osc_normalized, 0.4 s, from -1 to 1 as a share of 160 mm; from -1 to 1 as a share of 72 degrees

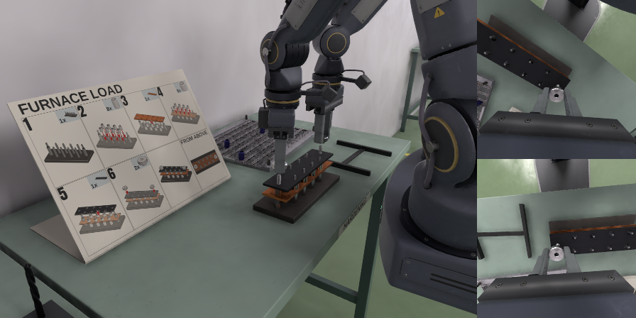R 363 -127 115, 0 0 -100, 8 100 0, 29. L 382 78 116, 0 0 -100, -40 92 0, 29. Base. Camera 100 716 418, 47 -79 -39, -86 -51 -1

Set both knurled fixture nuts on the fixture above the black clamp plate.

[0.001, 0.021, -0.059, 0.000, 0.000, 0.000, 1.00, -0.008, 0.028, -0.064, 0.000, 0.000, 0.000, 1.00, 0.000, 0.000, 0.000]
